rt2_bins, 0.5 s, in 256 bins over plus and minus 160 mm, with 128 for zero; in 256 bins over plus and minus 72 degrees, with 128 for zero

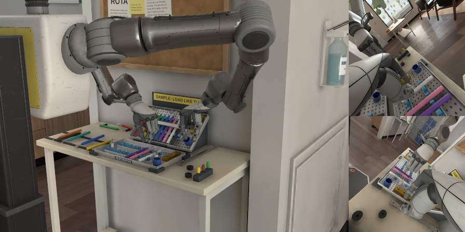R 466 -245 117, -1 6 -100, -1 100 6, 7, tips 16 34 135, 17 67 136, 7 47 80, -11 43 71. L 435 -66 83, 2 -9 -100, 11 99 -9, 6, tips 16 -34 134, 17 -67 135, 7 -47 78, -11 -43 71. Camera -645 -1021 545, 77 59 -25, 60 -80 -1

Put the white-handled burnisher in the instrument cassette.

0 109 221 105 157 128 128 237 128 128 128 128 128 128 128 128 128 128 128 128 133 196 134 119 131 48 240 128 128 128 128 128 128 128 128 128 128 128 128
